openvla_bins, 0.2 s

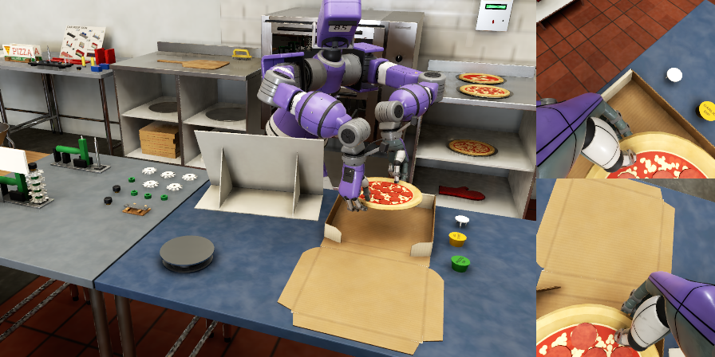R 280 67 1364, 47 52 71, -52 82 -26, 14, tips 15 34 125, 22 63 127, 4 63 126, -10 40 66. L 414 8 1504, -18 93 -31, -50 -36 -79, 13, tips 15 -35 125, 22 -64 126, 4 -63 126, -10 -40 66. Base. Camera 1570, 1 -91 -41

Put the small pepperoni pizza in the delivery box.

131 139 138 128 128 128 1 128 128 128 128 128 128 128 128 128 128 128 128 131 139 138 128 128 128 0 128 128 128 128 128 128 128 128 128 128 128 128 128 128 128
